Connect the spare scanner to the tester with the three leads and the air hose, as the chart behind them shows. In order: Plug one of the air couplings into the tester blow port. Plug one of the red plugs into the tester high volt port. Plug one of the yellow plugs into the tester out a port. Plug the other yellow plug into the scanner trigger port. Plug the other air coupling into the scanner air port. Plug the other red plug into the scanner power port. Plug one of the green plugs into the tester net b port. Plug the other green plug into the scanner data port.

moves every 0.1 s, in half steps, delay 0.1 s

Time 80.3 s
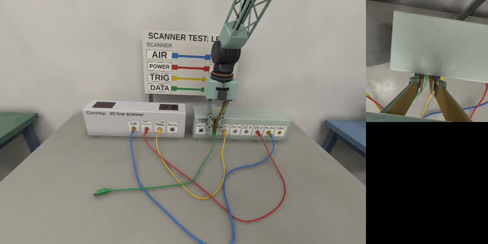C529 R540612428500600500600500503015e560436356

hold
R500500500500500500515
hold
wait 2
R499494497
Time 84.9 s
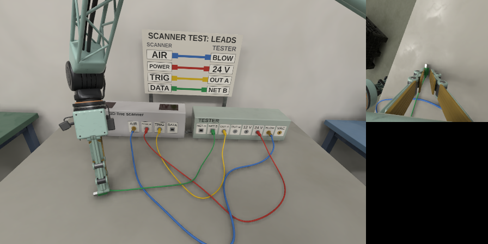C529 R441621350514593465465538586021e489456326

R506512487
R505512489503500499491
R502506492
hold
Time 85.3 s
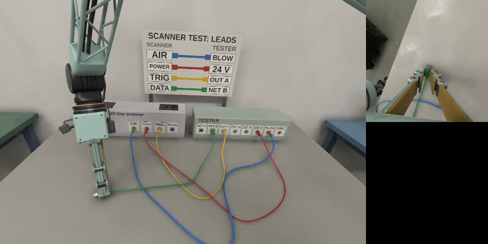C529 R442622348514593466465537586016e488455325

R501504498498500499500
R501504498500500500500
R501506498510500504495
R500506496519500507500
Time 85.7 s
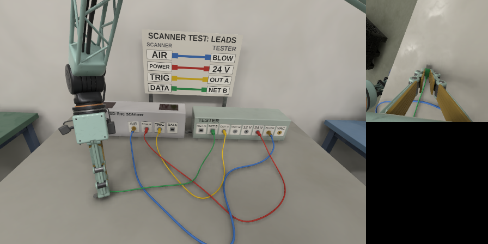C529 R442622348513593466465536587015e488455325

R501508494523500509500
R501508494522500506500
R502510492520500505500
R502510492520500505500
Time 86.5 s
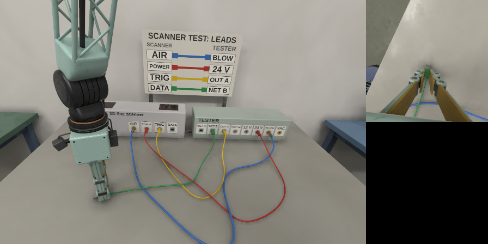C529 R443623346499600500463500593015e491437310

hold
hold
R502504497501498498490
R502494497
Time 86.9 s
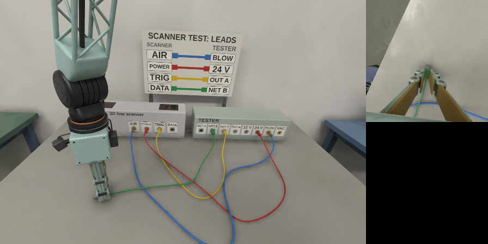C529 R443623345499600500463500593015e491437309

R501470498501502498500
R504440505500508500500
R522420525500526500500
R541418548498546499500
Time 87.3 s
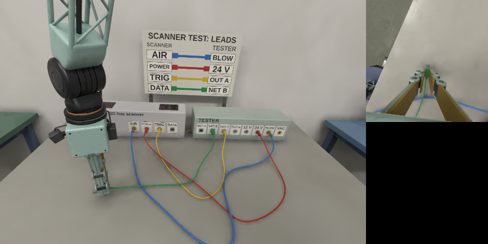C529 R445612347499600501471499596015e497429306

R560444570498560499500
R571474583498568499500
R571496586498572499500
R570500581499574497500
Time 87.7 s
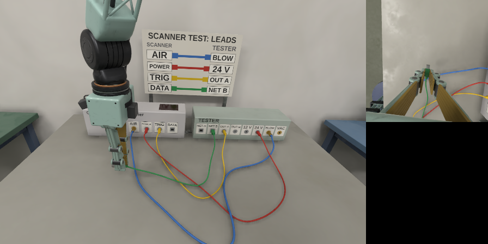C529 R456604361499600499513501599015e507424312

R566500576502574497500
R564502575504572498500
R564500575504572498500
R563500576501572498500
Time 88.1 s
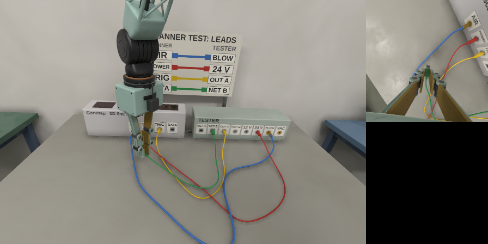C529 R471604377499600499563501578015e516425322

R567500579501572498500
R570502585502572497500
R567510593502570497500
R562520602504564498500
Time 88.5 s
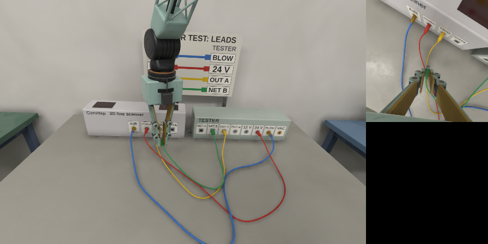C529 R485604395499600499594501534015e526428332

R541532605503548499500
R518540600503530499500
R501534583
R497518559
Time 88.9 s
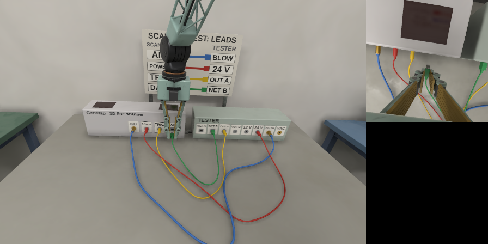C529 R493611416500600497600500503015e531438346

R497504528507500500500
R498502508
R497500501
R498498499
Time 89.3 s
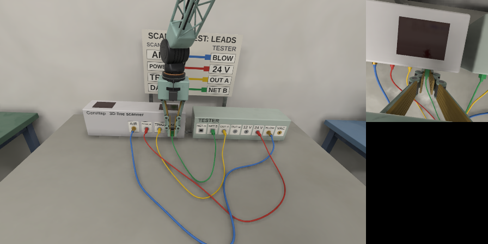C529 R493612422500600500600500502015e531443350

hold
hold
R499500502
R499500506
R499498509
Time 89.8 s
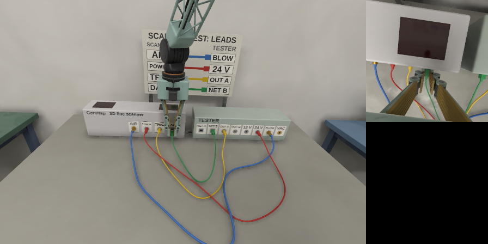C529 R492612422500600500600500502015e531443349

R498500511
R498500511
R500500512
R499500513
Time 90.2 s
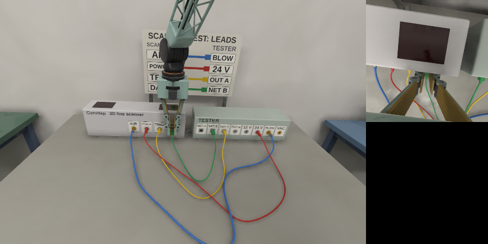C529 R492612424501600499600499502015e531444350

R498500515
R499500513
R499500516
R498500518
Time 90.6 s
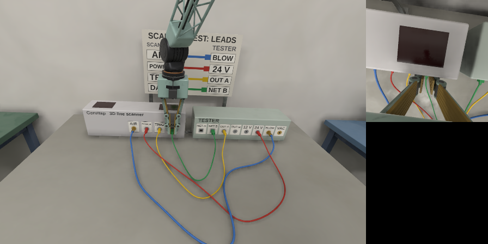C529 R492612425501600499600499502015e531445351

R496500521
hold
hold
R499500509
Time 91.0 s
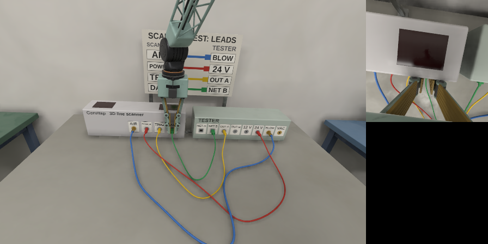C529 R492612427501600499600499502015e531446352

R500500504
R498500503
hold
hold
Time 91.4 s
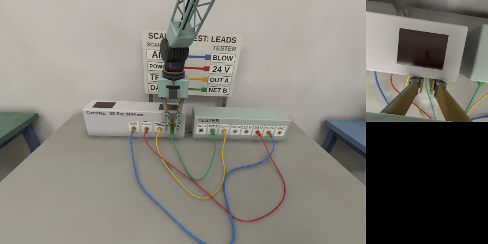C529 R492612427500600500600500502015e531445352

R500500500
hold
hold
hold
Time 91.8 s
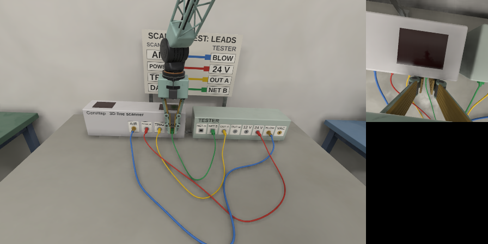C529 R492612427500600500600500502015e531445351

R500500500498500499515
R500500500500500500500
hold
hold
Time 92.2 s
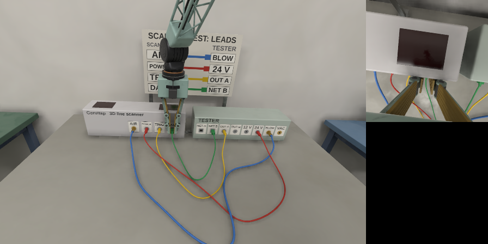C529 R492612427500600500600500502020e531445352

hold
hold
R501494498
R501474491
R499448478
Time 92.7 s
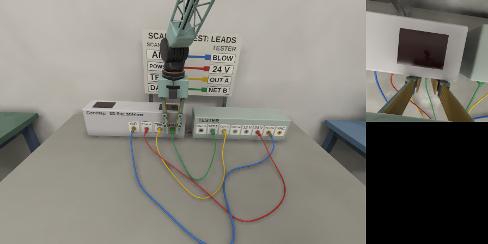C529 R492611426500600500600500503030e532444350

R500424453
R502416431
R501412418
R500414416
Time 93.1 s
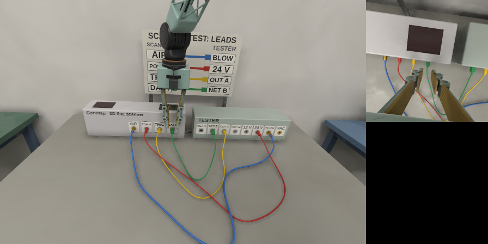C529 R492597417500600501600500502030e534432341

R504418418
R503424422
R502442440
R501462461
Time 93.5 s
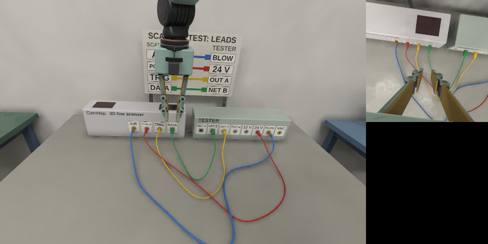C529 R493579400499600502600501502030e538414324

R501484484
R500496496
hold
hold
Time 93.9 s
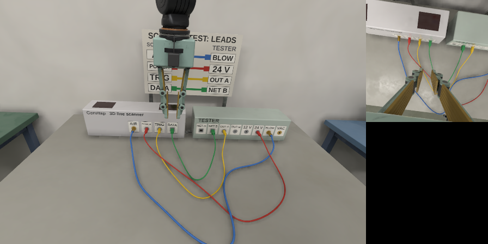C529 R493574394500600501600500502030e539410320

hold
hold
hold
hold
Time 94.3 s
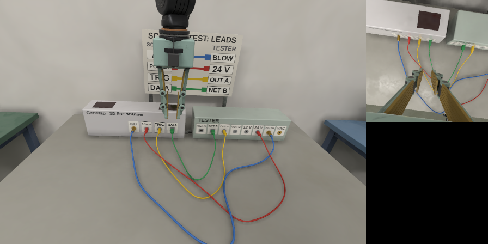C529 R493574395500600500600500503030e539411320

hold
hold
hold
hold
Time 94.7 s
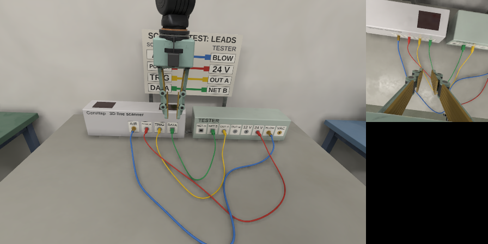C529 R493574395500600500600500503030e539411320

hold
hold
hold
hold
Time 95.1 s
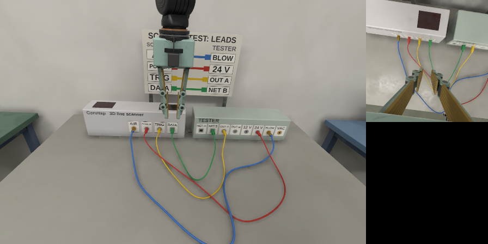C529 R493574395500600500600500503030e539411320

done
